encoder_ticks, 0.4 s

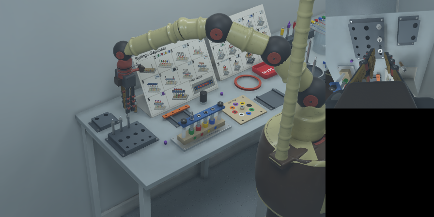R joints -40 44 18 55 0 64 -51, 614 491 149, -1 -1 -100, 100 3 -1, 28. Torso joints 271. Base. Camera -959 1381 1460, 66 -45 -59, -57 -82 -1
1592,2544,2254,2677,2047,2772,1462,28,271,0,0,2048

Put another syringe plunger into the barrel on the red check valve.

1592,2548,2259,2677,2047,2755,1463,28,271,0,0,2048
